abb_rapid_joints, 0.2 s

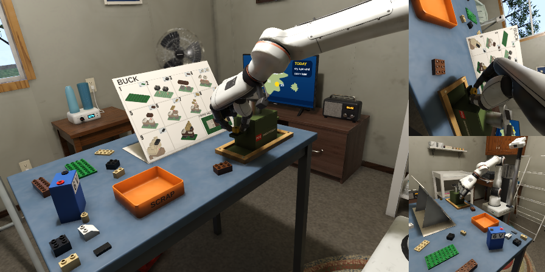R joints -20 -8 113 -45 43 -7, 599 92 99, 22 -46 -86, 90 44 -1, 9, tips 21 45 177, 23 87 178, 10 64 90, -15 59 80, -31 59 72. Torso joints 251. Base. Camera 57 679 398, 71 -60 -37, -67 -74 -9
MoveAbsJ [-19.8,-8.3,113.5,-45.2,43.1,-7.4], vmax, fine, tool0;
g_MoveTo 9.0;
Set_thumb [20.7,45.1,176.8];
Set_index [22.6,87.1,178.0];
Set_middle [9.5,63.8,89.7];
Set_ring [-14.5,59.3,80.0];
Set_little [-31.1,59.2,72.4];
Set_torso [251.1];
Set_base [0.0,0.0,0.0];

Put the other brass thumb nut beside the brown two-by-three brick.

MoveAbsJ [-15.3,-10.9,115.9,-27.0,35.2,-28.4], vmax, fine, tool0;
g_MoveTo 0.0;
Set_thumb [23.8,60.2,172.7];
Set_index [24.7,72.2,173.4];
Set_middle [9.5,63.7,88.8];
Set_ring [-14.7,60.5,79.4];
Set_little [-30.5,59.2,72.5];
